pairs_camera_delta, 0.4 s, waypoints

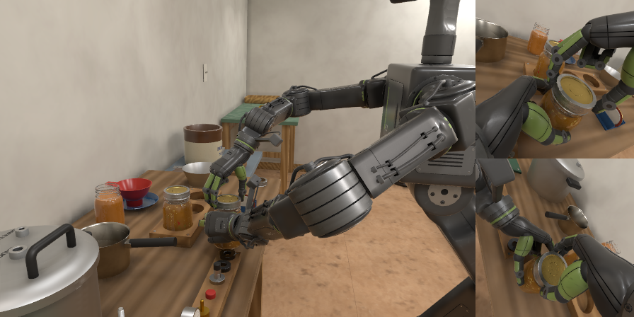R -26 108 971, -1 96 28, -86 14 -50, 65, tips 15 8 124, 24 88 125, 6 89 125, -10 43 56, -22 42 50. L -29 172 983, 16 25 95, 98 6 -18, 72, tips 15 -3 124, 23 -90 126, 7 -90 125, -10 -43 56, -22 -41 51. Base. Camera 500, 1 -96 -27

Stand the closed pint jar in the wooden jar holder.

R: position x=+0 y=+0 z=-1 rotation rx=-0.3 ry=+33.2 rz=+9.9 grip=-15 thumb thumb_x=+3 thumb_y=+36 thumb_z=-7 index index_x=-3 index_y=-19 index_z=-2 middle middle_x=-1 middle_y=-19 middle_z=-4 ring ring_x=+0 ring_y=+0 ring_z=+0 little little_x=+0 little_y=+0 little_z=+0 | L: position x=+0 y=+0 z=+0 rotation rx=+0.0 ry=-0.1 rz=+0.0 grip=-15 thumb thumb_x=+2 thumb_y=-31 thumb_z=-3 index index_x=-1 index_y=+14 index_z=+0 middle middle_x=+0 middle_y=+14 middle_z=-1 ring ring_x=+0 ring_y=+0 ring_z=+0 little little_x=+0 little_y=+0 little_z=+0 | base forward=+0 left=+0 turn_left=+0.0
